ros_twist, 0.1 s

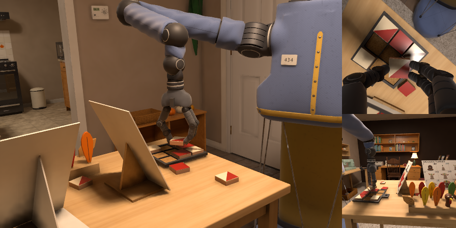R 559 -312 81, -1 2 -100, -30 95 2, 46, tips 0 -34 176, 15 34 178, -15 34 178. Camera 1443 355 435, -76 -60 -23, -61 79 -4

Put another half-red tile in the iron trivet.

twist: {linear: {x: -0.057, y: -0.199, z: -0.011}, angular: {x: -0.01, y: 0.00, z: -0.95}}
gripper: {position: 0.031}
thumb: {thumb_x: 0.000, thumb_y: 0.000, thumb_z: 0.000}
index: {index_x: 0.000, index_y: 0.000, index_z: 0.000}
middle: {middle_x: 0.000, middle_y: 0.000, middle_z: 0.000}
